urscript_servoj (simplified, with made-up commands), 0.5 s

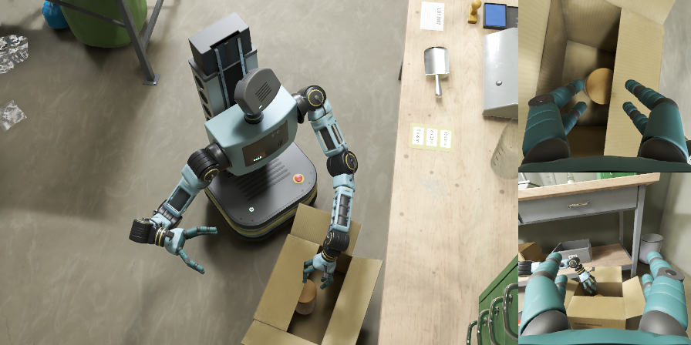R joints -1 43 65 120 -67 87 -109, 372 -402 708, 77 63 -11, 62 -78 -10, 112, tips 19 -66 131, 19 66 131, -19 66 131, -19 -66 131. L joints 52 1 -58 57 -117 66 -95, 543 -102 294, 8 -52 -85, -73 -61 31, 54, tips 19 35 131, 19 -35 131, -19 -35 131, -19 36 131. Torso joints 165. Camera 1070 -520 2370, -44 22 -87, 56 82 -8
right: servoj([-0.0177, 0.7545, 1.1341, 2.0880, -1.1706, 1.5229, -1.9103])
right: rq_move(0)
right: set_thumb([0.019, -0.066, 0.131])
right: set_index([0.019, 0.066, 0.131])
right: set_middle([-0.019, 0.066, 0.131])
right: set_ring([-0.019, -0.066, 0.131])
left: servoj([0.9118, 0.0090, -1.0069, 0.9956, -2.0497, 1.1474, -1.6614])
left: rq_move(131)
left: set_thumb([0.019, 0.035, 0.131])
left: set_index([0.019, -0.035, 0.131])
left: set_middle([-0.019, -0.035, 0.131])
left: set_ring([-0.019, 0.036, 0.131])
set_torso([0.165])

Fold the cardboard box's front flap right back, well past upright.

right: servoj([-0.0183, 0.7533, 1.1340, 2.0883, -1.1712, 1.5229, -1.9112])
left: servoj([0.7933, -0.0033, -0.9788, 0.9897, -2.0213, 1.1182, -1.4979])
left: rq_move(130)
left: set_ring([-0.019, 0.035, 0.131])
